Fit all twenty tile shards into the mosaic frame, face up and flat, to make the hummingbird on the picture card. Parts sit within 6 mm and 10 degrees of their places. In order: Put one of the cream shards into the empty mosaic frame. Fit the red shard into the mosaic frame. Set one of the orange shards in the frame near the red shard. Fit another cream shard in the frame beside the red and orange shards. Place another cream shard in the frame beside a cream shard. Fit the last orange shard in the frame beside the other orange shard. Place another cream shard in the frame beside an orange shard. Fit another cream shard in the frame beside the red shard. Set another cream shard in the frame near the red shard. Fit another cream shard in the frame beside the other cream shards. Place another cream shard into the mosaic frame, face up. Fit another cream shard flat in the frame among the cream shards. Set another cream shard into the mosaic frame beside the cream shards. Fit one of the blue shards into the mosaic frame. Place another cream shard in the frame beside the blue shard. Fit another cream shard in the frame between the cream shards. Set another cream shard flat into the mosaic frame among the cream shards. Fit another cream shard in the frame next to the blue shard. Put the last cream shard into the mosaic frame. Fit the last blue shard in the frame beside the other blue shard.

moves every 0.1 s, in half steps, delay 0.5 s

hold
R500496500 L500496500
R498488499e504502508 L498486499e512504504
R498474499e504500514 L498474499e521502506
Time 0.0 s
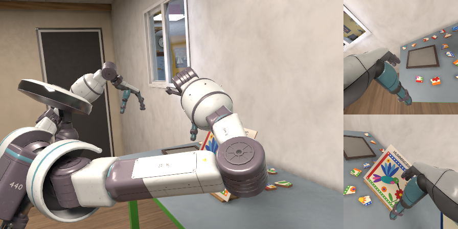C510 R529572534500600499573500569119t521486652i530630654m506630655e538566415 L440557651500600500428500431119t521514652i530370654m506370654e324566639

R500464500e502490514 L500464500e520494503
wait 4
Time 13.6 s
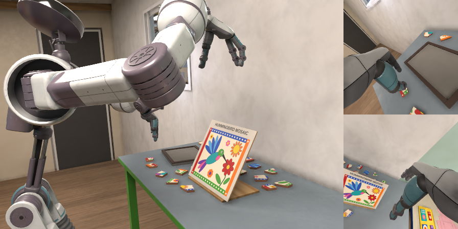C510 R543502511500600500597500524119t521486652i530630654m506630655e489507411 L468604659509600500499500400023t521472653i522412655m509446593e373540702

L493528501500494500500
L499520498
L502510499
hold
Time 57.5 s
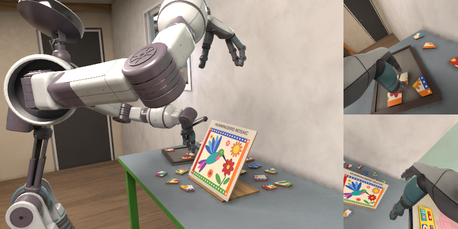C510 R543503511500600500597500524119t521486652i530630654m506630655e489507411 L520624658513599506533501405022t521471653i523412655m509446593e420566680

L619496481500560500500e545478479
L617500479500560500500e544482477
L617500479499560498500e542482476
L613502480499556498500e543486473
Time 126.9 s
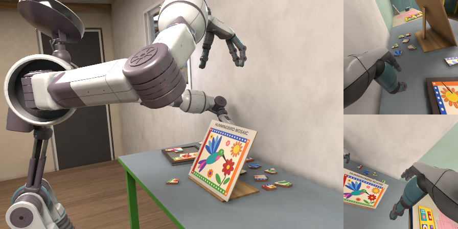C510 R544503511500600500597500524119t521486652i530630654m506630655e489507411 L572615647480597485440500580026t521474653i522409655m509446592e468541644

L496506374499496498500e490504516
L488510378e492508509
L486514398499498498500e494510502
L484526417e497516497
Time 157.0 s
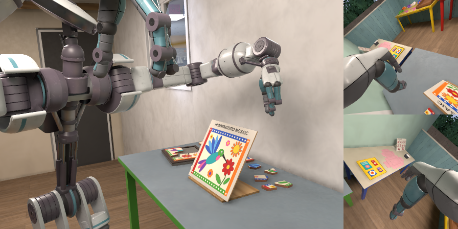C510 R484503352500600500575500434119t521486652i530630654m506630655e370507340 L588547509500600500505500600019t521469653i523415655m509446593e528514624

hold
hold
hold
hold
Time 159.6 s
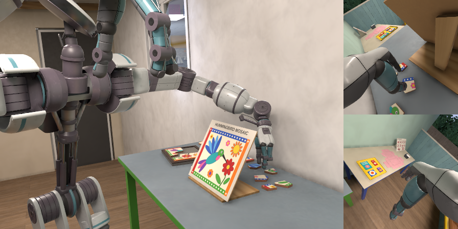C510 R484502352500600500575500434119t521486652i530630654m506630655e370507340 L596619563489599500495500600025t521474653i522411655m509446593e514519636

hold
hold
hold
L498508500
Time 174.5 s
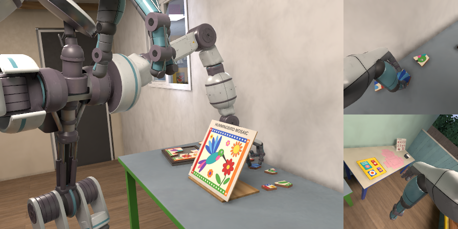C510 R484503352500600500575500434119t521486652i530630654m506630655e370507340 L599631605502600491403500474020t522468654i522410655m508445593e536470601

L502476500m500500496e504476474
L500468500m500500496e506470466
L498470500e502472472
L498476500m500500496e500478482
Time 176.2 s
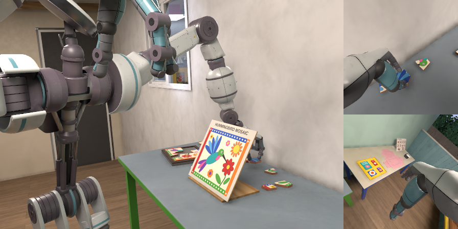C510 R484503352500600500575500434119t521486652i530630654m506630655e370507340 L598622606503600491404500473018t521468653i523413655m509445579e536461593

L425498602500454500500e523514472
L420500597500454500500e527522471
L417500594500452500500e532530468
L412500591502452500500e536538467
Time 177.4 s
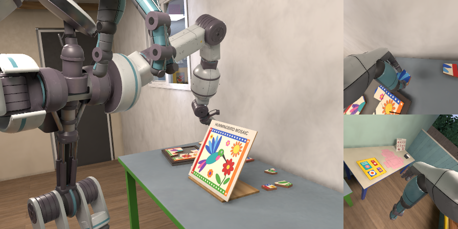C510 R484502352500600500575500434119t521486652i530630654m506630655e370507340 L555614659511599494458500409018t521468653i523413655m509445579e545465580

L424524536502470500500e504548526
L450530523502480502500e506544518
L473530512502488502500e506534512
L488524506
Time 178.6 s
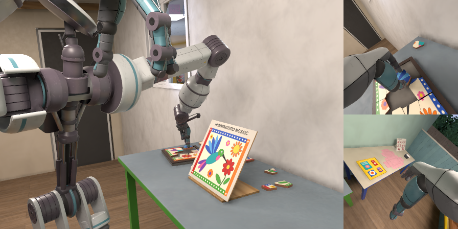C510 R484502352500600500575500434119t521486652i530630654m506630655e370507340 L516623684513599502516500401018t521468653i523413655m509445579e549488589

L500512500
L500512500
L498512498
L498512498
L498510498
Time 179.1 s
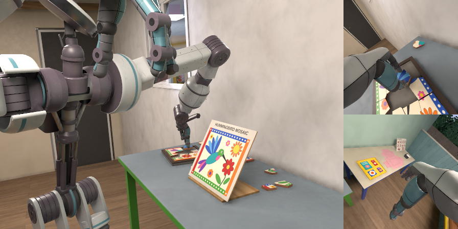C510 R484503352500600500575500434119t521486652i530630654m506630655e370507340 L516623683513599502516500401018t521468653i523413655m509445579e549488589

hold
L500502500
hold
hold
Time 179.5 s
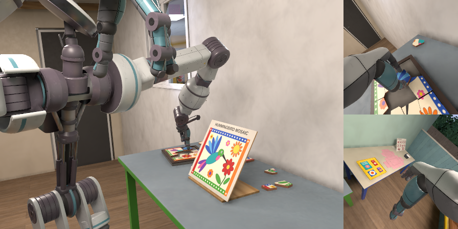C510 R484502352500600500575500434119t521486652i530630654m506630655e370507340 L516626683513599502516500401018t521467653i523413655m509445579e549490590

hold
L500502502t501484496i501515496
Lt501494498i500507498m500500505
Lt500504500i499498500m500502510
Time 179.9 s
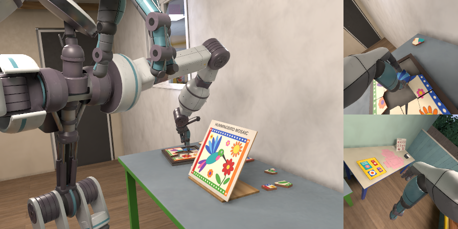C510 R484502352500600500575500434119t521486652i530630654m506630655e370507340 L515627683513599502516500401018t521467653i523413655m509445579e549491590

Lt500508500i499495500m500501510
L500496498t500509500i499494500m500500508
L500490498t500506500i499494500m500499504
L500484500t500502500i500498500
L500482500
L500488500i500501500m500500501
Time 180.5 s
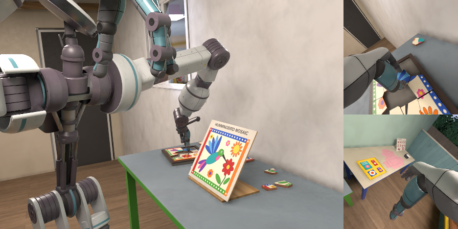C510 R484502352500600500575500434119t521486652i530630654m506630655e370507340 L515628683513599502516500401019t521469653i522413654m509447587e549491591

L500494500
hold
hold
hold
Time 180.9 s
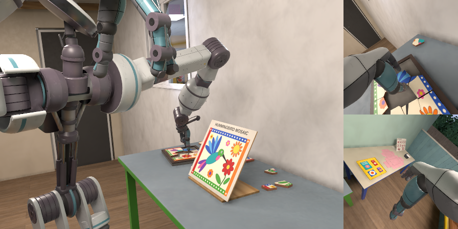C510 R484503352500600500575500434119t521486652i530630654m506630655e370507340 L515625683513599502516500401030t521476653i522407654m509446592e549489590

L503490497500504500500t500497500i500502500
L510478492500510498500t500493500i500506500
L524468483500524498500t500490500i501509500
L536466475500540500500t500499500i500501500
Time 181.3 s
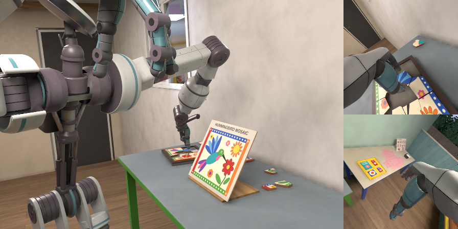C510 R484503352500600500575500434119t521486652i530630654m506630655e370507340 L515624683513599502516500401029t521476653i522407654m509446593e549488589

L551474466498554498500t501493499i501507499m500500498
L558486460498560498500t500499500i500501500m500499500e507502485
L561494457498564498500t500497500i500503500e507508489
L562498455498566498500t500501500m500500501e506510493
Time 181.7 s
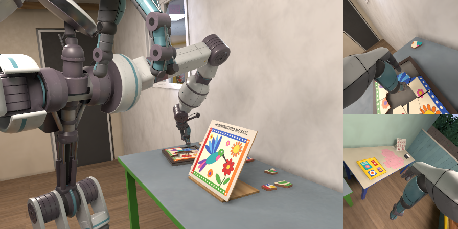C510 R484502352500600500575500434119t521486652i530630654m506630655e370507340 L517621682514599501511500401023t521472653i522411654m509446593e549487588

L563502451497566495500t500492498i501508498m500500498e505508497
L563502449497564495500t500499500i500501500m500501500
L564502445497564497500t500498500i500501500
L564500443497564497500t501493499i501506499m500500498
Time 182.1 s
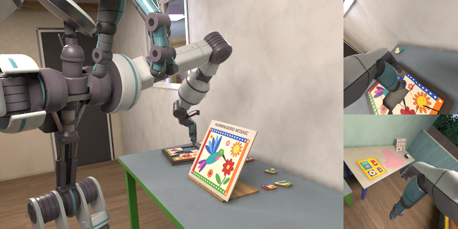C510 R484503352500600500575500434119t521486652i530630654m506630655e370507340 L528616674513599496471500404015t522467653i523416654m509446592e551485584

L563500441497566497500t500502501i500499501m500499501e504504493
L564502437494566499500t500498500i500502500m500499500e507510489
L565502431494564499500t499506501i499496501m500500502e505502487
L564502428496564499500e509504479
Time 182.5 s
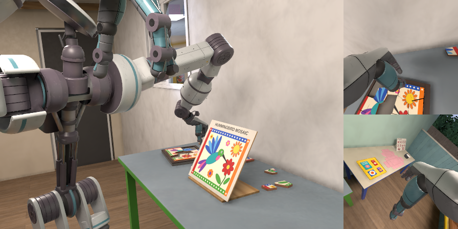C510 R484502352500600500575500434119t521486652i530630654m506630655e370507340 L543616661510599488426500433011t522464652i523419654m509446592e552486581

L565500423496566499500e508498475
L564502416496564499500e504492481
L568498409494564499500e494466490
L561504405496564501500e503486476
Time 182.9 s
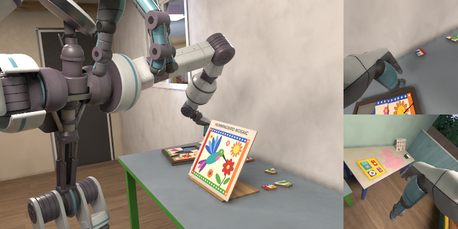C510 R484502352500600500575500434119t521486652i530630654m506630655e370507340 L554616649504599483405499469009t522462653i523421654m509445592e553487579

L562498397496564501500e510492457
L559500393498560502500e501474467
L556502388498554502500
L551498386496550501500e498472475
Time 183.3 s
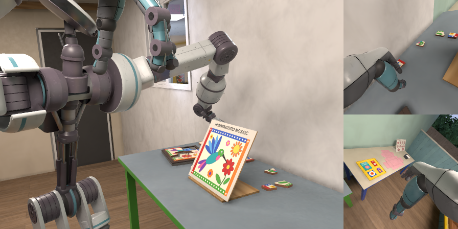C510 R484503352499600500575501434119t521486652i530630654m506630655e370508340 L569616630495598482402499522013t521466653i523419654m509446593e555484573

L544498387498546502500e496470474
L540498386498542502500e493468484
L535498381498538502500e488464499
L531502384498534502500e484468509
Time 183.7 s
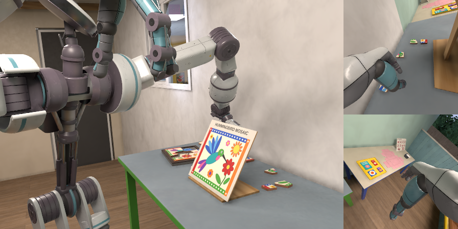C510 R484503352499600500575500434119t521486652i530630654m506630655e370507340 L581616607487598484421499561013t521466653i523419654m509446593e555480565

L527498383498528502500e486470507
L520502384500524502500e491480502
L521498380498520500500e490480508
L514506384498514500500e493490511
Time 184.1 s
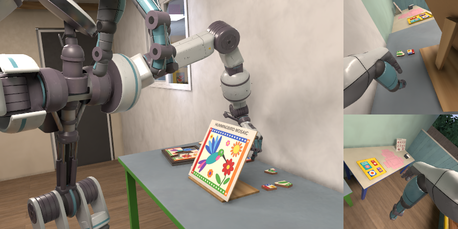C510 R484503352499600500575501434119t521486652i530630654m506630655e370507340 L590616583481597488444499583013t521466653i523419654m509446593e554473561

L505518405500510500500e500506510
L506524421498506500500e507514497
L504530448e512524492
L505526468498502500500e509520498
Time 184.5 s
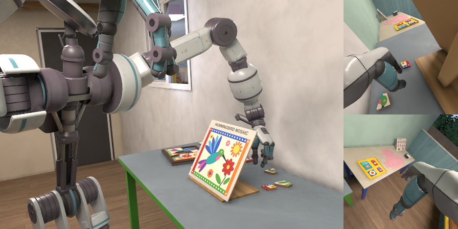C510 R484502352500600500575500434119t521486652i530630654m506630655e370507340 L595616557479597492461499592013t521466653i523419654m509446593e551468562

L495534493e510526502
L500516498e505514507
L500508500
hold
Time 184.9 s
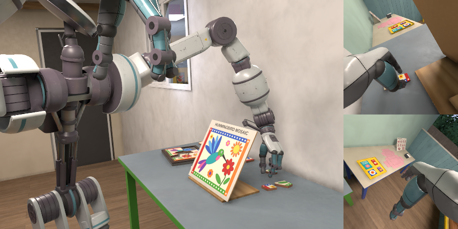C510 R484502352500600500575500434119t521486652i530630654m506630655e370508340 L596620541478597493466499594013t521466653i523419654m509446593e552470562

hold
hold
hold
hold
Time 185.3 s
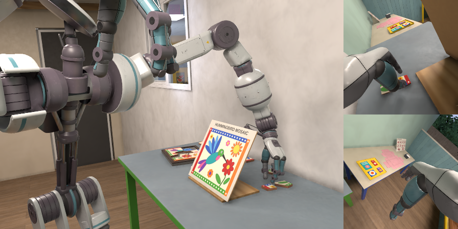C510 R484502352500600500575500434119t521486652i530630654m506630655e370507340 L597625539478597493467499594013t521466653i523419654m509446593e554473562

L500510500500502500500
L498518500500504498500
L498524500
L500524500
L502518500
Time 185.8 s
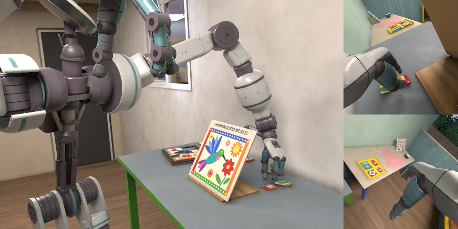C510 R484503352500600500575500434119t521486652i530630654m506630655e370507340 L596625539478597493466499594013t521466653i523419654m509446593e554474562

L502510498
L500504500
L498504502
hold
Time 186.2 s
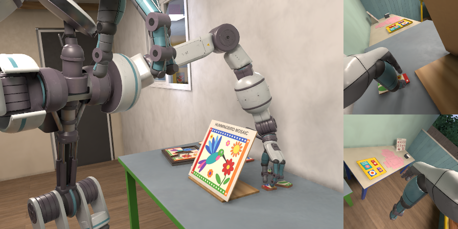C510 R484503352500600500575500434119t521486652i530630654m506630655e370507340 L596629539478597493468500595013t521466653i523419654m509446593e555477563

hold
Lt500499500
Lt500495500i500504500
Li500499500
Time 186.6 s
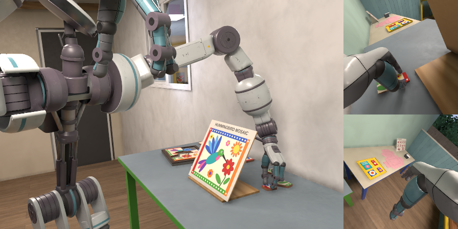C510 R484502352500600500575500434119t521486652i530630654m506630655e370507340 L596631539479597493468499595013t521466653i523419654m509446593e556479563

hold
Lt500495500
Lt500495500
Lt500495500i500499500
Lt500494499
L500504498498500500500t500493499
hold
Li500499500
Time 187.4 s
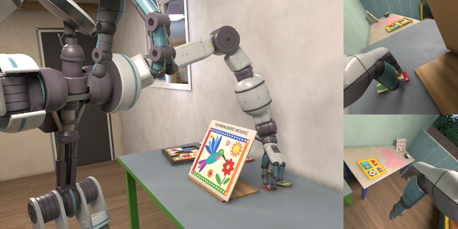C510 R484502352500600500575500434119t521486652i530630654m506630655e370507340 L596631539479597494468499595011t521463654i523418655m509446593e556479563

Lt499496500
Lt500498499i500502499
Lt500491497i501509498m500500497
Lt501485494i502516496m500501496
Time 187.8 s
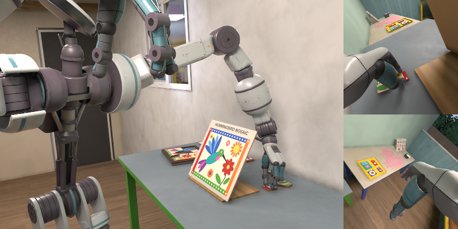C510 R484503352500600500575500434119t521486652i530630654m506630655e370507340 L596631539479597493468500595007t522458653i523417655m509446593e556479563

Lt501482494i502517496m500501496
Lm500500496
L500496500m500500496
L500488500m500500496
L500478500t501485495i502514496m500500496e496480489
L500470500t501491497i501508498m500500496
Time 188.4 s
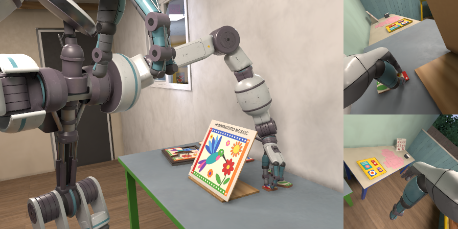C510 R484503352500600500575500434119t521486652i530630654m506630655e370507340 L596631539479597493468500595005t522458653i523418654m509446590e556479563

L500470500t501493498i501506498m500500496
L500472498m500500497
L500488500m500499498
L500498502m500498498
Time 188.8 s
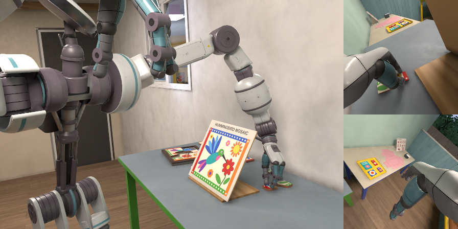C510 R484502352500600500575500434119t521486652i530630654m506630655e370507340 L596629539479597493468500595005t521457653i523418655m509446585e555476563

hold
hold
L499488506
L494476519
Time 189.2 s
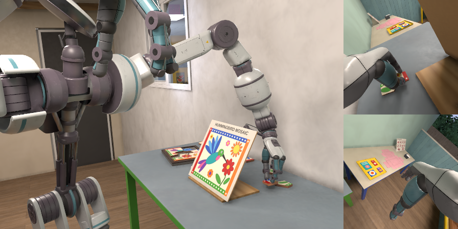C510 R484502352500600500575500434119t521486652i530630654m506630655e370507340 L596624538479598493468500595005t521457653i523418654m509446581e554473562

L482464545500502500500
L471460573e478464524
L461468598500504502500t501492498i501508499e480474532
L458480611500506502500t501490497i501509498e482486541
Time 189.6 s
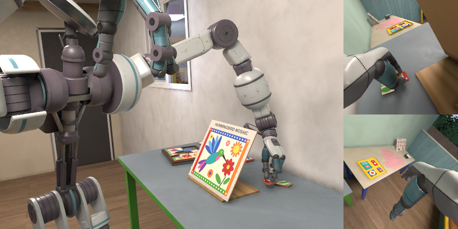C510 R484503352500600500575500434119t521486652i530630654m506630655e370508340 L596623539479597493468500595006t521457653i523418654m509444579e553472562

L455492617500508502500t501488496i501511497e483496547
L452500618502508502500t502487496i502513497e488506544
L451500614502510502500t502485495i502515496e488508542
L452498612500512500500t502483494i503517495e488510542
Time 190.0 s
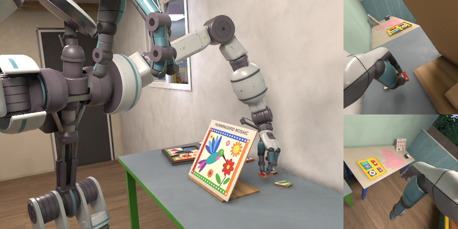C510 R484503352500600500575500434119t521486652i530630654m506630655e370507340 L592616550479598493469500595006t521457653i523418654m509444579e549465568

L447504615502512502500e494518536
L449500614502514502500e492516535
L449498614502516502500e493522537
L445502615500516502500e493526537
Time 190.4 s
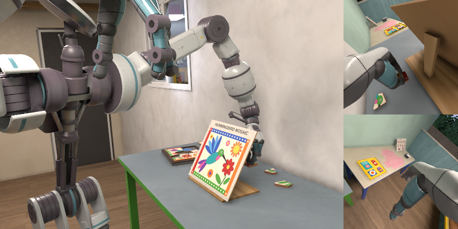C510 R484503352500600500575500434119t521486652i530630654m506630655e370507340 L582614575478597494474500597005t521457653i523418655m509444579e545465579

L444502612500518500500e494526534
L442500610502522500500
L442500608503524503500
L439500607502526502500
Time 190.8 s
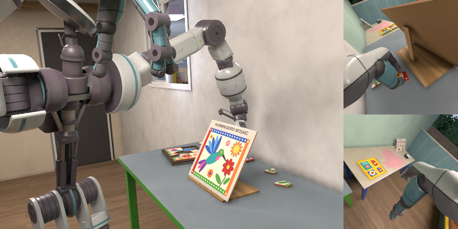C510 R484502352500600500575500434119t521486652i530630654m506630655e370507340 L570614599478597496484500599005t521457653i524418655m509444579e543468587

L437500607502530502500e495532530
L435500604502532502500e497530524
L432502601503536503500e497528520
L430502601504540501500e496524519
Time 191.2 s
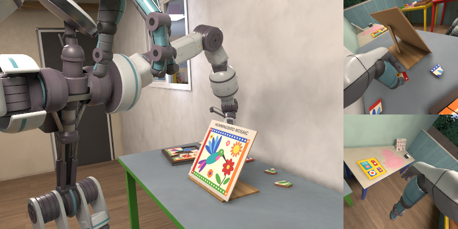C510 R484502352500600500575500434119t521486652i530630654m506630655e370507340 L558614624477597499498500600005t521457653i524418655m509444579e541474595

L424502600503544503500e496524518
L421498595503548503500e497516512
L415500591503552503500e501514506
L414498589504558501500
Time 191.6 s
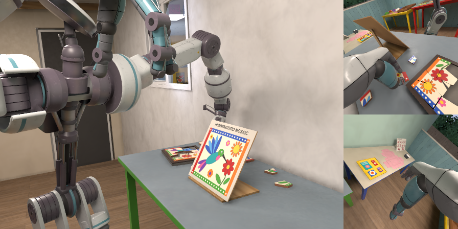C510 R484502352500600500575500434119t521486652i530630654m506630655e370507340 L546614644476597504517500599005t521456653i524418655m509444579e540479600

L414500589504560501500
L416500590506562501500
L415500591506564501500
L424498591506564501500
